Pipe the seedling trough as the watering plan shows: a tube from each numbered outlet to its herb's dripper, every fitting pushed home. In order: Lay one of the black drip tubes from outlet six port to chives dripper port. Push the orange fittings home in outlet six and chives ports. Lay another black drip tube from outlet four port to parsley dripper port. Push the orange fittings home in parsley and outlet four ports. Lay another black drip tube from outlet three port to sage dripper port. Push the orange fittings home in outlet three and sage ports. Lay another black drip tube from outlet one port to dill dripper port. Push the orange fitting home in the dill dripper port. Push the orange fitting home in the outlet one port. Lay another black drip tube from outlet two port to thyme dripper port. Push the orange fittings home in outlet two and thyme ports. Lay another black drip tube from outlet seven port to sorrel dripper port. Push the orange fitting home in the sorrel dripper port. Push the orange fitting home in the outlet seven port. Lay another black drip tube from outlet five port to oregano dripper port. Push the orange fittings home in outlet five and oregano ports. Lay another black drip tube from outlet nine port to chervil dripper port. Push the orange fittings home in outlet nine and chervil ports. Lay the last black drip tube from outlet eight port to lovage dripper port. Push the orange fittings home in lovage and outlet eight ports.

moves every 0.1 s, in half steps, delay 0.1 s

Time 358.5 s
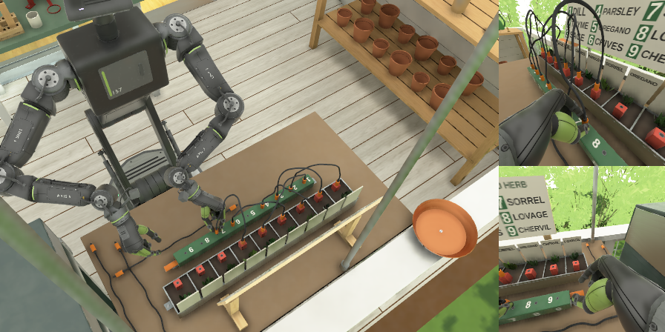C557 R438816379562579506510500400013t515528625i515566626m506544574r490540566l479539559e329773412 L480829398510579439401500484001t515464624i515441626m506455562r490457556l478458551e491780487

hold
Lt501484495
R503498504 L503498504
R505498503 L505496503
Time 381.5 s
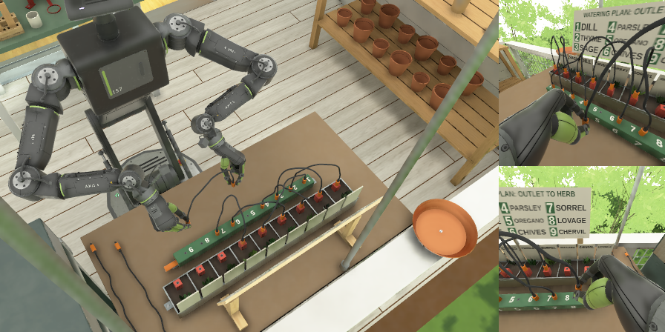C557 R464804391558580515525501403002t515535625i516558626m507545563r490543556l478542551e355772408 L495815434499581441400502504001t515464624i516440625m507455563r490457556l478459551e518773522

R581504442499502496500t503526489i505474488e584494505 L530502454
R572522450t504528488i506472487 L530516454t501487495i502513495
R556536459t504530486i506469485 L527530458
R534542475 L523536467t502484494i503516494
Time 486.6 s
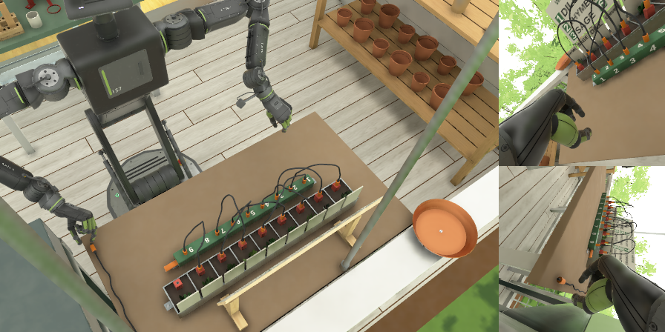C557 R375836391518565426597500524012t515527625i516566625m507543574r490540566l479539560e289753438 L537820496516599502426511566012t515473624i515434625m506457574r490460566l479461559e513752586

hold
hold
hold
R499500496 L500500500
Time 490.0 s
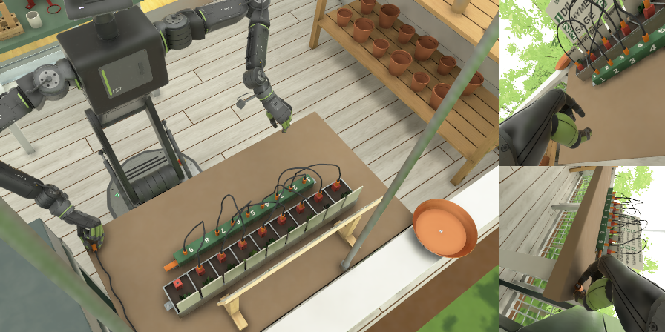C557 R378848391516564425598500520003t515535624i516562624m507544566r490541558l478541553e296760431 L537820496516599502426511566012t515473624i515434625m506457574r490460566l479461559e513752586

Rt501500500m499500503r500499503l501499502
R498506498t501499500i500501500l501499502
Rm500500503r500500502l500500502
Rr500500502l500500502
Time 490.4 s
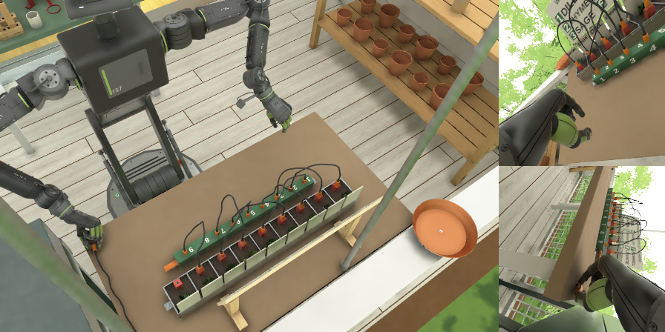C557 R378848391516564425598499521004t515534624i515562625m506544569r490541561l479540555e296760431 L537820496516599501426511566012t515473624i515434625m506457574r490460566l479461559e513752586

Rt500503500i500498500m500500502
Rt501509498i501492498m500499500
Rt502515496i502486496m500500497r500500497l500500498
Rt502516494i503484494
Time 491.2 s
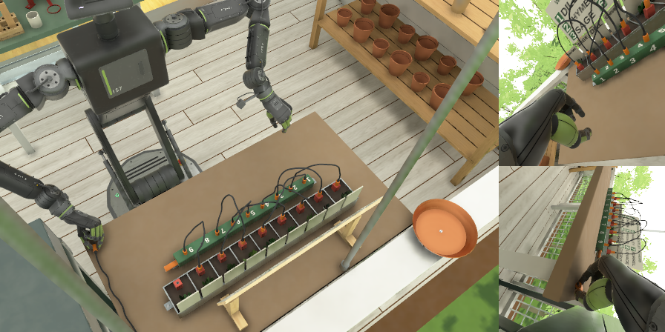C557 R378848391516564425598499521000t515537623i516561624m507544567r490541560l478540555e296760431 L537820496516599502426511566012t515473624i515434625m506457574r490460566l479461559e513752586

Rm500501498l500501498
hold
Rm500501498r500501498l500501498
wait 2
R496500499t502517493i503481492r499501500
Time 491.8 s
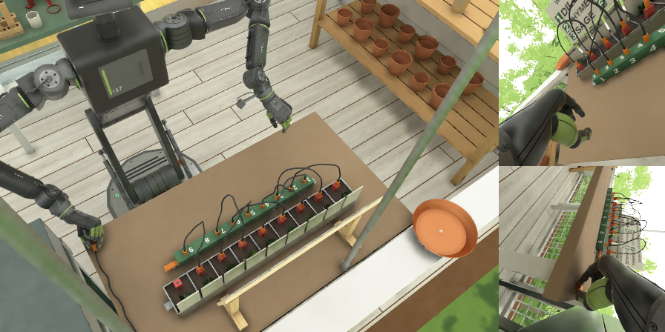C557 R378848391517564425598499521001t515537623i516561625m507545562r490542556l478542551e296760431 L537820496516599502426511566012t515473624i515434625m506457574r490460566l479461559e513752586

R496490499t503523490i504475489
R498478498500500502500t504524490i505474488
R500472500t503517493i503481492
R500478502t502509497i500489496r500501499
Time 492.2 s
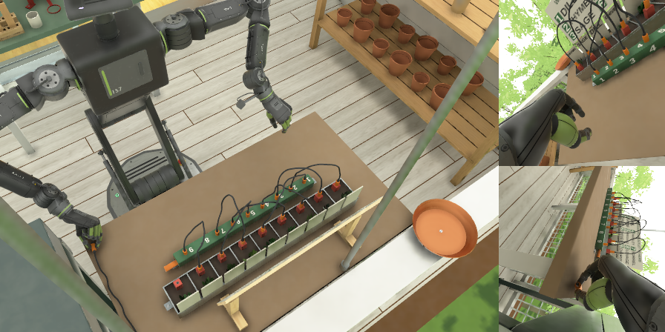C557 R378845390516565425598500521000t515537623i517560625m507545562r490543556l478542551e295759432 L537820496516599502426511566012t515473624i515434625m506457574r490460566l479461559e513752586

hold
hold
hold
R507512505501500492500
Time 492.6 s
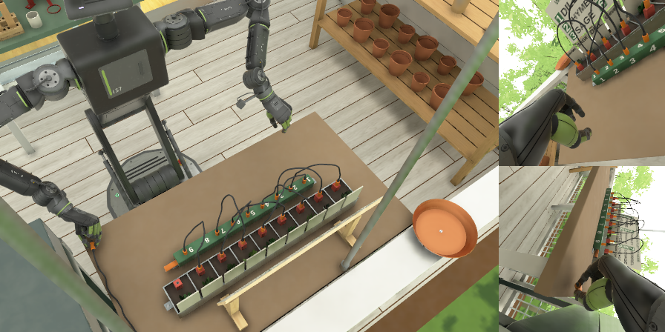C557 R378843390516565425598500521001t515536623i516560625m507545562r490544555l478542551e294758433 L537820496516599502426511566012t515473624i515434625m506457574r490460566l479461559e513752586

R514522512503500485500
R512520510504500487500
R505514503
hold
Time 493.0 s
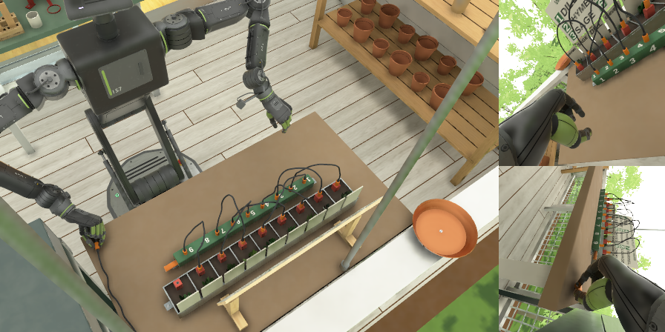C557 R380848392521564426598492520001t515536623i516560625m507545562r490544555l478542551e296761431 L537820496516599502426511566012t515473624i515434625m506457574r490460566l479461559e513752586

R498502502
hold
Rt503512497i502487496
Rt502510497i501489497
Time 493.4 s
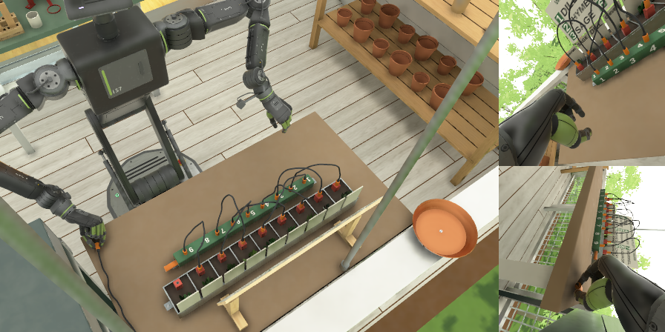C557 R380848392521564426598492520001t514536623i516560625m507545562r490544555l478542551e296761431 L537820496516599502426511566012t515473624i515434625m506457574r490460566l479461559e513752586

R498502500t501503499i500496499
R498504500t500499500i500501500
R498506500t500498500i500501500
hold
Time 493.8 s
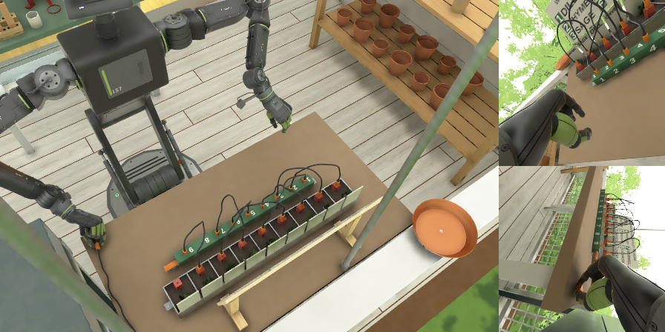C557 R380848392521564426598492520003t513536623i516562625m507545562r490544555l478542551e296761431 L537820496516599502426511566012t515473624i515434625m506457574r490460566l479461559e513752586

R498506498
Rt502499500
Ri501500499
Rt503499500
Rt503498501i500499500m499499512r500497511l501497509
Rt503503500i501494499m499499511r500497509l501497508
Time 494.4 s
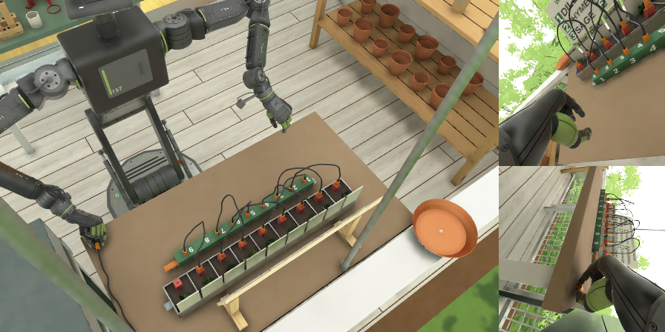C557 R380848392521564426598492520004t513535623i516563624m507545562r490543556l478542551e297762431 L537820496516599502426511566012t515473624i515434625m506457574r490460566l479461559e513752586

Rt503508498i501489497m500499506r500498505l500499504
Rt504514495i503483494m500500497r500500497l500500498
Rt504515495m500500497r500500497
Rm500500497r500500497l501501498
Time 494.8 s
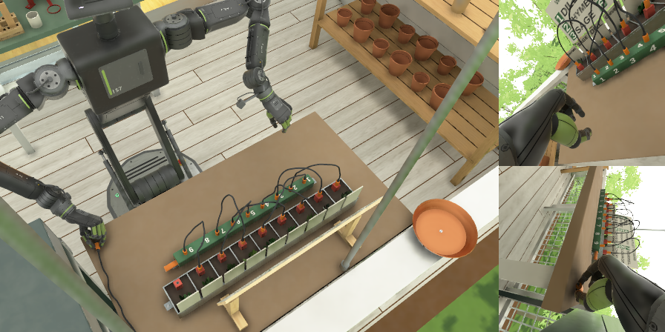C557 R380848392521564426598492521001t513537623i516561624m506543570r490541562l479540556e297762431 L537820496516599502426511566012t515473624i515434625m506457574r490460566l479461559e513752586

R498504500500500502500m500500497r500501497l501501498
Rl501501498
Rm500500497r500501497l500500498
hold
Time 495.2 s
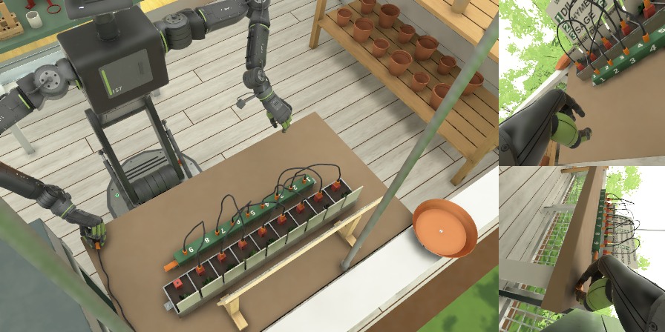C557 R380848392521564426598492521000t513537623i516560624m506544565r490542558l479540553e297762430 L537820496516599502426511566012t515473624i515434625m506457574r490460566l479461559e513752586

Rm500501497r500501498l500501498
Rt504517494i503481493l500501499
R496498501t504523490i504476489r500501499
R498488500i505475489
R498480500t504524489i504474488
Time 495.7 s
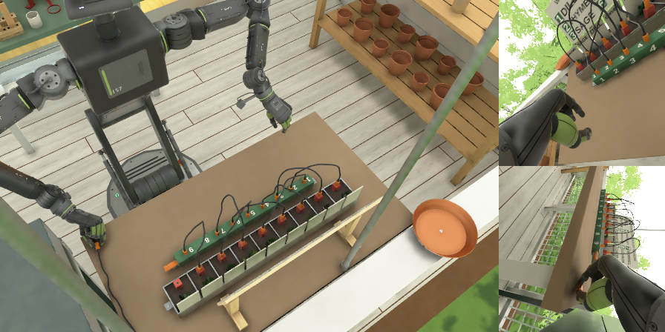C557 R380848392521564426598492521000t513538623i518560625m506545563r490542556l478541551e296761431 L537820496516599502426511566012t515473624i515434625m506457574r490460566l479461559e513752586

R500474500t504521491i502477490l500501499
R500482500t504513495i502485495m500501499r499501499
Rt504508498i500490497
Ri498489496
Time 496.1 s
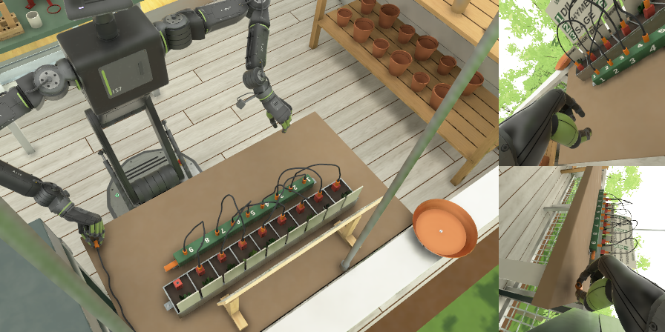C557 R380844392521564426598492521001t513537623i517560625m506545562r490543556l478542551e295759432 L537820496516599502426511566012t515473624i515434625m506457574r490460566l479461559e513752586

hold
Rt502511496
hold
R498498502
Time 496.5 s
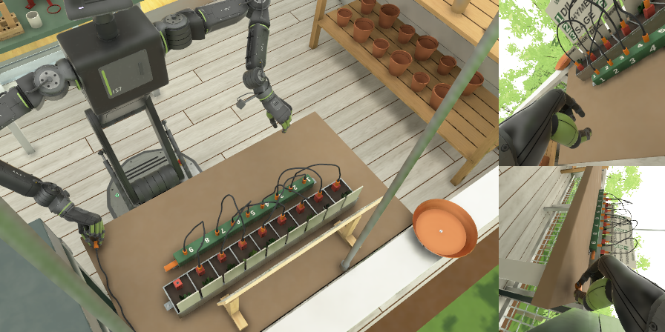C557 R380844392521564426598492521002t515536623i516560625m507545562r489543556l478542551e295759432 L537820496516599502426511566012t515473624i515434625m506457574r490460566l479461559e513752586

hold
hold
hold
hold
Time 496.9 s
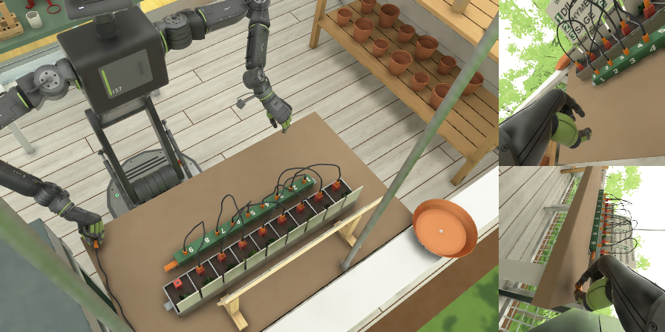C557 R380844392521564426598492521002t515536623i516560625m507545562r489543556l478542551e295759432 L537820496516599502426511566012t515473624i515434625m506457574r490460566l479461559e513752586

R500480500
R500460502
R503456504504500501500t500511497
R503460506507500505500
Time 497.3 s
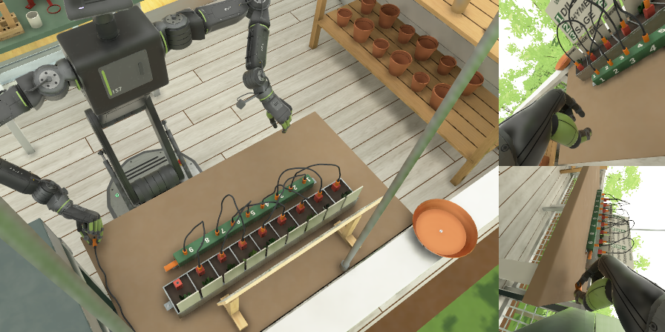C557 R380838392520565427598493520002t515536623i516560625m507545562r489543556l478542551e292756435 L537820496516599502426511566012t515473624i515434625m506457574r490460566l479461559e513752586

R505462507509500506500
R508462509509500506500
R507462507509500504500
R505462507509500504500
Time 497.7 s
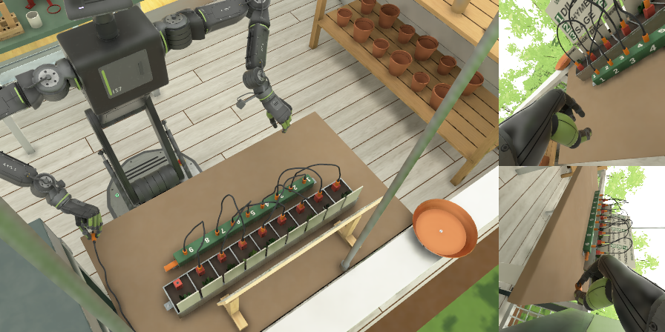C557 R381830394517571432598496520002t514536624i516560625m507545562r489543556l478542551e290753438 L537820496516599502426511566012t515473624i515434625m506457574r490460566l479461559e513752586

R505458507509500504500
R505456507509500504500t500512496i502489497
R505456507509500506500
R505456507509500506500
